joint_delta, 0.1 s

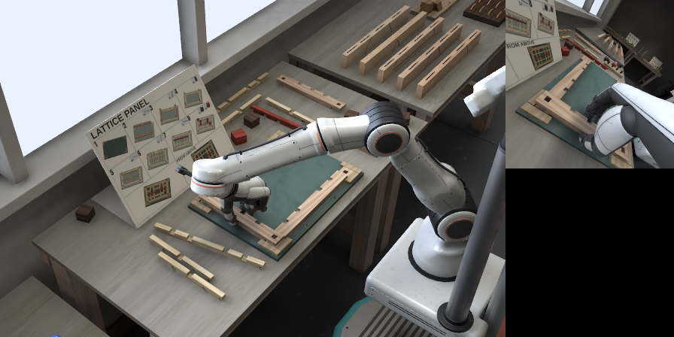R joints -43 31 81 -66 115 100, 536 280 28, 3 -1 -100, 0 -100 1, 30, tips 21 41 176, 34 93 178, 9 93 178, -14 58 84, -30 57 76. Torso joints 324. Base. Camera -272 1230 1318, 47 -58 -67, -78 -62 0

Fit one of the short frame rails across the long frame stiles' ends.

R501496491491519481485t502522493i499489497m499489496r500501497l500501498
